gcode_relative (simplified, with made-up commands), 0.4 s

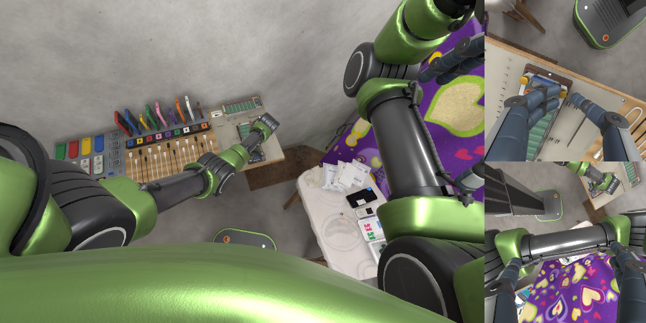R 272 -208 1622, 0 0 -100, 100 0 0, 126, tips 0 -75 146, 12 74 147, -12 74 147. L 519 40 912, 0 1 -100, -68 73 1, 15, tips 0 17 146, 12 -15 147, -12 -16 147. Base. Head 10 66. Camera 95 9 1814, 40 7 -91, 17 -99 0

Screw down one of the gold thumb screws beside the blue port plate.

T2 G91 G1 X-1.0 Y-4.3 Z0.5 A0.1 B-0.3 C47.0 S15.2
